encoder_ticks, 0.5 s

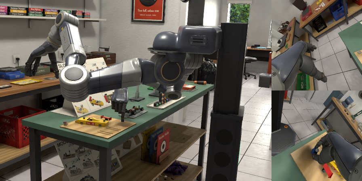R joints 55 49 -76 101 88 -94 -68, 368 -126 47, -1 3 -100, -32 95 3, 7, tips 15 32 124, 16 63 125, 6 44 63, -10 42 56, -22 42 51. L joints 32 84 -52 86 52 -99 37, 585 176 275, 0 0 -100, -100 0 0, 96, tips 15 12 123, 21 -106 124, 4 -106 125, -13 -107 122, -28 -104 102. Torso joints 587. Base. Camera -180 1237 499, 33 -92 -21, -94 -34 4
2679,2607,1184,3196,3046,975,1280,7,15,32,124,16,63,125,6,44,63,-10,42,56,-22,42,51,2413,2999,1452,3024,2640,925,2469,96,15,12,123,21,-106,124,4,-106,125,-13,-107,122,-28,-104,102,587,0,0,2048

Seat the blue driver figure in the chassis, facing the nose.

2874,2564,1218,3318,2973,996,1495,0,16,46,119,18,49,120,6,44,63,-11,42,56,-21,42,51,2413,3000,1452,3023,2640,925,2468,96,15,12,123,21,-106,124,4,-106,125,-13,-107,122,-28,-104,102,587,0,0,2048
